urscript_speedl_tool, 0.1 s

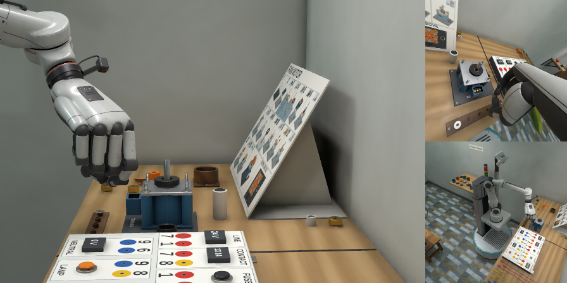R -186 302 1154, 0 100 0, 73 0 -68, 0, tips 24 51 154, 26 80 157, 9 63 92, -14 59 82, -31 59 74. Base. Camera 390, 0 19 98, 100 0 0

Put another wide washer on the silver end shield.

speedl(in_tool([0.171, 0.072, -0.120, -0.02, 0.05, -0.66]), a=5)
rq_move(255)
set_thumb([0.000, 0.000, 0.000])
set_index([0.000, 0.000, 0.000])
set_middle([0.000, 0.000, 0.000])
set_ring([0.000, 0.000, 0.000])
set_little([0.000, 0.000, 0.000])
set_base([0.000, 0.000, 0.00])
